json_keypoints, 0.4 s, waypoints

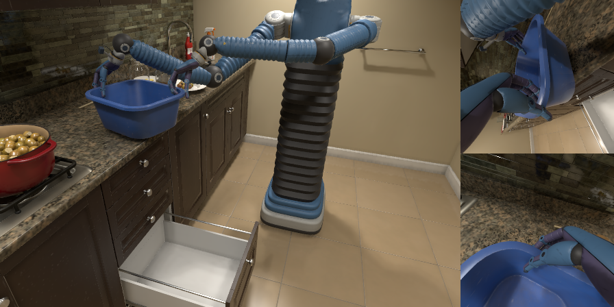R 848 -856 922, 45 6 -89, -26 -95 -20, 7, tips 15 27 146, 24 50 143, 5 49 143, -11 49 138. L 759 -505 935, 42 9 -90, -32 95 -5, 25, tips 15 -23 146, 24 -62 142, 6 -65 143, -10 -66 138. Camera 1909 68 1335, -84 -26 -47, -31 95 3
{"right": {"points": [793.6, -863.7, 1028.4, 851.5, -843.2, 924.5, 844.5, -868.9, 919.1], "thumb": [14.7, 27.1, 146.0], "index": [23.8, 49.6, 142.7], "middle": [5.2, 48.8, 142.7], "ring": [-11.0, 48.5, 137.9]}, "left": {"points": [708.4, -515.4, 1043.0, 751.8, -483.3, 933.5, 766.1, -526.3, 935.9], "thumb": [14.6, -23.1, 146.5], "index": [23.8, -62.0, 142.5], "middle": [5.6, -64.8, 142.5], "ring": [-10.0, -65.9, 138.0]}}

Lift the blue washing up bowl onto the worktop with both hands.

{"right": {"points": [790.7, -865.2, 1010.8, 848.3, -847.2, 906.6, 843.2, -866.1, 902.4], "thumb": [15.1, 55.0, 141.9], "index": [21.2, 37.5, 137.6], "middle": [5.1, 41.7, 139.6], "ring": [-10.3, 39.6, 133.6]}, "left": {"points": [708.9, -516.9, 1023.0, 754.0, -490.3, 913.9, 763.9, -519.0, 915.3], "thumb": [16.4, -47.3, 144.2], "index": [21.5, -46.8, 137.3], "middle": [5.5, -54.0, 138.5], "ring": [-9.9, -60.6, 136.6]}}
